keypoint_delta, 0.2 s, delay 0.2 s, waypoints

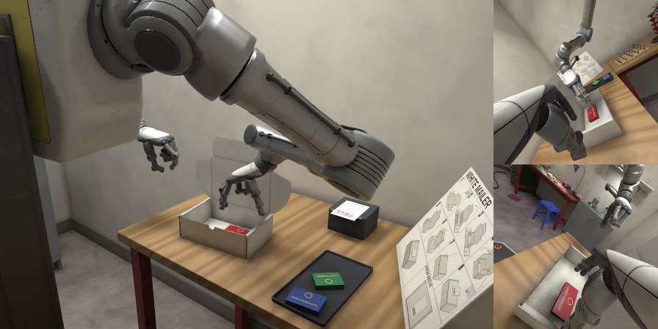R -10 503 1022, 1 100 1, -89 1 46, 101, tips 9 -7 134, 26 110 136, 7 110 135, -11 44 71. L -239 434 1145, 32 94 -12, -88 34 33, 12, tips 16 -31 122, 18 -70 124, 7 -47 80, -11 -43 71. Base. Camera 618, 0 34 94, 100 -1 0

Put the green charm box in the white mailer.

R566495413511500519485500478t500498500i500500500m500499500r500500500 L500500499497501503504498500t500500500i500500500m500500500r500500500 B500500500
